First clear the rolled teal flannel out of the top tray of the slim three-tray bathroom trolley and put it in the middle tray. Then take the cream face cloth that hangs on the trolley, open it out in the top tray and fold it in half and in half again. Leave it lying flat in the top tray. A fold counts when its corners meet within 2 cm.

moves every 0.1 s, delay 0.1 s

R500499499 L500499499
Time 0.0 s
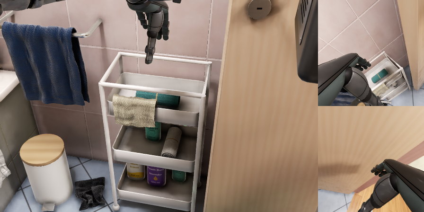C537 R715616416500600500528500596114t518487647i525624648m505625649r485625645l467623622e722592312 L497610458500600500472500404114t518513647i525376648m505376649r485375645l467377622e425544376

hold
Li501500500r500513501l500503501
Li502500500m501500500r500549492l502526508
Li503500500m502500500r502570465l507563495
Lm503500500r503561437l509573462
Lm502500500r503530444l505547445
Ll502515454
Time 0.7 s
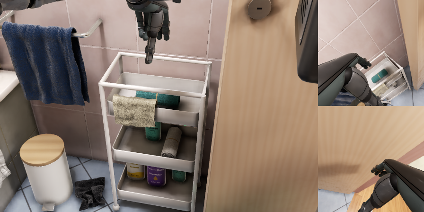C537 R715616416500600500528500596114t518487647i525624648m505625649r485625645l467623622e722592312 L497610458500600500472500404114t518513647i528376648m507376649r487446612l472439618e425544376

Ll500500482
Li500501500r500500497l501500493
L500503503t500497501i500506501m500504500
L500509509t500493501i500509501m500507500
L500518519499499500500t500490501i500511500m500510500
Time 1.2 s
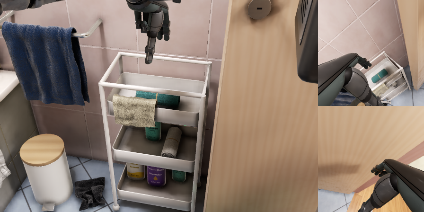C537 R715616416500600500528500596114t518487647i525624648m505625649r485625645l467623622e722592312 L497610458500600500472500404114t518513647i528378649m508376649r488453579l475454572e425544376

L499526529499498501500t500489500i500511500m500511500
L500534538498498501500t500489500i500510500m500511500
L500539543498498501500t500489500i500505500m500511500
L501542546498497501500t500495500i500504500m500505500
L501543547498497501500t500495500i500503500m500505500
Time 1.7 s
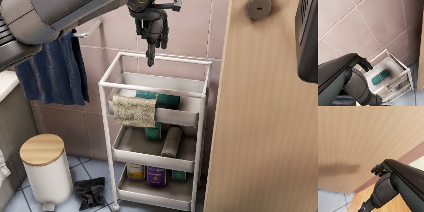C537 R715616416500600500528500596114t518487647i525624648m505625649r485625645l467623622e722592312 L496621470500600498474498403085t518496648i528394649m508393649r488453579l475454571e436567379

L501544547498497501500t500496500m500502500
L500545547498498501500t500486500i500507500m500507499r500499497l500499498
R500500499 L499548542499498501500t500499500i500501500m500501500r500499500l500499500
L499553534499498501500
L499555522r500500502
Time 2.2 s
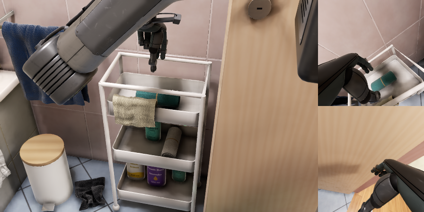C537 R715616416500600500528500596114t518487647i525624648m505625649r485625645l467623622e722592312 L497640489499600493478493403067t518485648i528400649m507400649r488452577l474453570e455588390

L500554511
L499545504
L499534500
L499521499
hold
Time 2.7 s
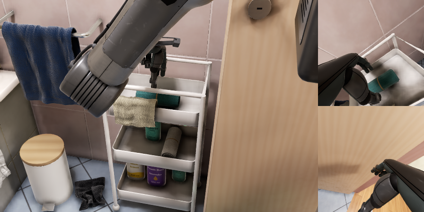C537 R715616416500600500528500596114t518487647i525624648m505625649r485625645l467623622e722592312 L497660495499600492479492403075t518491648i528398649m507398649r488452579l474453571e467597393

hold
hold
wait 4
L499498499
hold
hold
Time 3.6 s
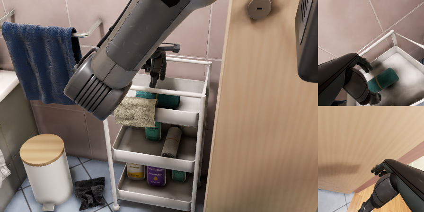C537 R715616416500600500528500596114t518487647i525624648m505625649r485625645l467623622e722592312 L497663495498600493479493402075t518491648i528398649m507398649r488452579l474453571e469598392

hold
L500509500
L500520500
L500531500
L500536500
L501534500
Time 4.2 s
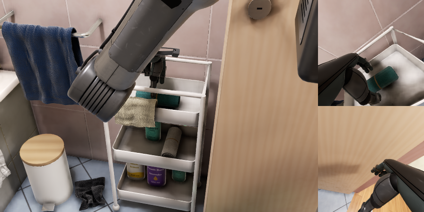C537 R715616416500600500528500596114t518487647i525624648m505625649r485625645l467623622e722592312 L496668495498600493479493403075t518491648i528398649m507398649r488452579l474453571e471600392

L500527499
L500517499
hold
hold
L500500499
